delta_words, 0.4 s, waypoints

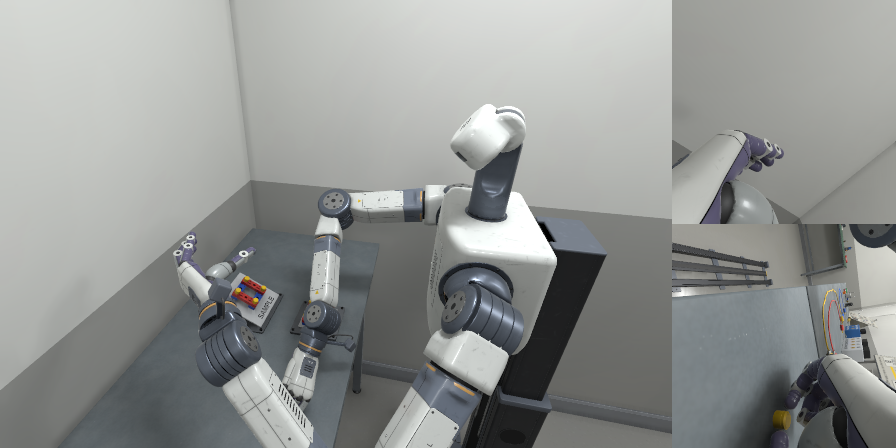R -117 783 531, -57 82 -9, 11 -3 -99, 12, tips 17 28 106, 18 66 107, 6 43 74, -10 40 66, -21 39 60. L -217 358 568, 19 -13 97, 98 14 -17, 96, tips 15 12 123, 21 -106 124, 4 -106 125, -13 -107 122, -28 -104 102. Camera 784, 0 48 88, 100 0 0

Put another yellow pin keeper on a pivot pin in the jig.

R left 1 close 8t500504500i500493500m500500500l501500499 L right 0
